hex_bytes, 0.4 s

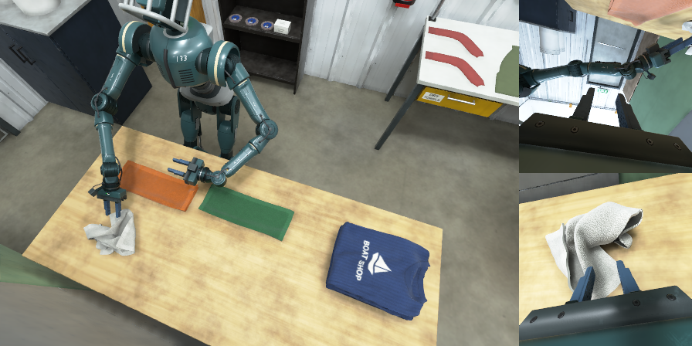R -689 1089 379, -14 72 -68, -98 0 21, 40. L -397 951 545, -95 -9 29, -29 0 -96, 39. Base. Camera 1936, -2 88 47, 100 3 0

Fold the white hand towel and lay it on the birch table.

7DF80081F800800800A2E82E8027FE800800800A54800800800
